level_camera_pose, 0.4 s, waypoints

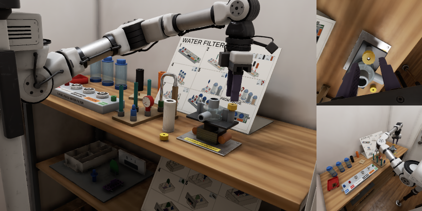R 213 211 784, 0 100 0, 3 0 -100, 36. Base. Camera 365, 1 31 95, 100 -5 0
R553553446500600500503500400036 B500500500

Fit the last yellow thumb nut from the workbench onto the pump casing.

R547550447500600500566500425036
